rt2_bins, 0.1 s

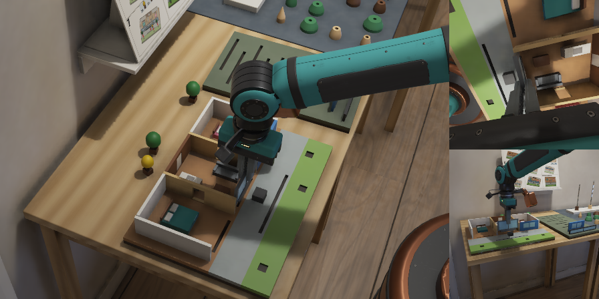R 683 6 846, 0 -1 -100, 95 -31 0, 5. Camera 702 810 1830, 2 -66 -75, -99 -9 5

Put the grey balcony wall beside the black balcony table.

0 127 128 125 128 128 128 254
